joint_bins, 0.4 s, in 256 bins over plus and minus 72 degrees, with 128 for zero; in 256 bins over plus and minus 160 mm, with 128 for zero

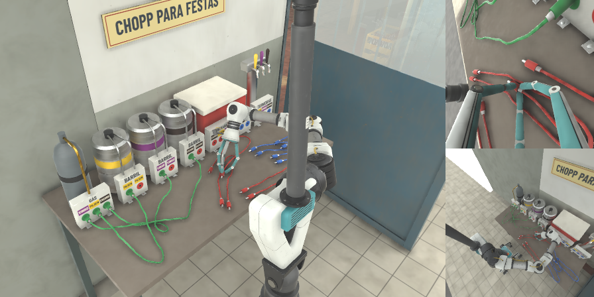R joints 77 56 -80 67 -62 90 -107, 561 -259 816, -25 55 -80, 34 -72 -60, 12, tips 0 -16 198, 9 2 199, -10 6 199. Torso joints 268. Base. Camera -387 685 1973, 56 -56 -61, -70 -71 1

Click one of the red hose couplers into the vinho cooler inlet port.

127 131 129 136 128 126 132 33 128 121 130 142 136 131 117 134 131 128 128 128 128
